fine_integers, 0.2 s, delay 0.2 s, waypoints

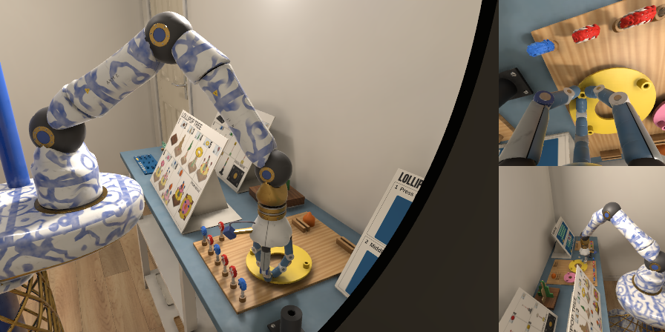R 426 -326 838, -1 0 -100, 71 70 0, 8, tips 0 -12 146, 10 8 147, -11 5 146. Base. Camera 90 -862 1345, 44 82 -37, 88 -47 0
42584,-32582,83848,-12151,-28897,-13,826,0,-1163,14643,999,784,14655,-1077,544,14566,0,0,0

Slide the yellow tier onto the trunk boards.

42723,-32399,85458,-12160,-28903,-12,1568,0,1096,13278,-1674,-1076,12513,1382,-870,12668,32,47,-7
